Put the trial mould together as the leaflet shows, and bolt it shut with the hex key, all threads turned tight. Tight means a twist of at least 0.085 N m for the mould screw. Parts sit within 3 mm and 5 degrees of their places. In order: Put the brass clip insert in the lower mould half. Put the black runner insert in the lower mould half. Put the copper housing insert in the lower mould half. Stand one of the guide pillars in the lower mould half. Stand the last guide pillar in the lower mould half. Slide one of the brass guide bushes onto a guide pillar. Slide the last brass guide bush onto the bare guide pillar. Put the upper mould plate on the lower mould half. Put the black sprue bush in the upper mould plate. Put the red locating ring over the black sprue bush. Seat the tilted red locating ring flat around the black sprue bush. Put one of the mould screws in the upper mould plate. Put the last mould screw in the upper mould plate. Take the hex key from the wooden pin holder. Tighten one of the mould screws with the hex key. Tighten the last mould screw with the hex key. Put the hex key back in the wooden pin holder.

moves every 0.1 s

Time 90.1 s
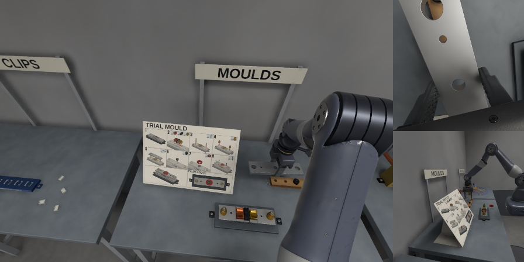C544 R583666364500600501495501400058e563548307

R465495459500502500500
R464497458
R464498458499501500500
R464501457499502500500
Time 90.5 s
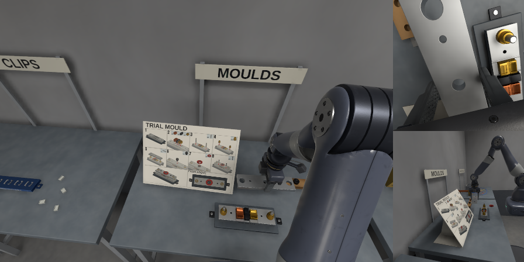C544 R567665346500600501493501400058e555539297

R465503459500502501500
R468507461500502501500
R472509466
R481510477
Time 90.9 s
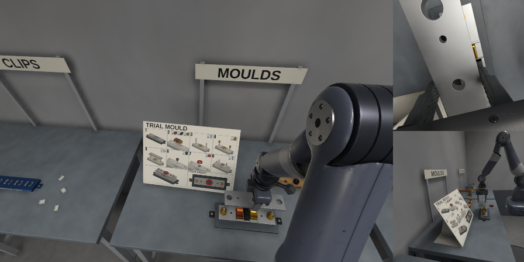C544 R553669330500600501490501400058e548535291

R489508487
R496506495
R499503498500501500500
hold
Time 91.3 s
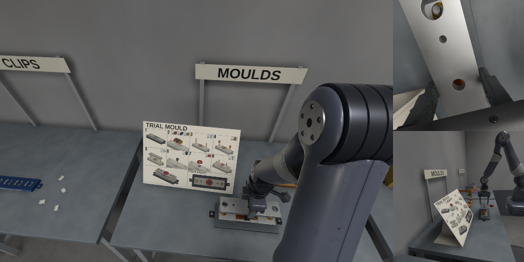C544 R550672327500600500490500401058e547536293

hold
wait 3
R501499500
hold
hold
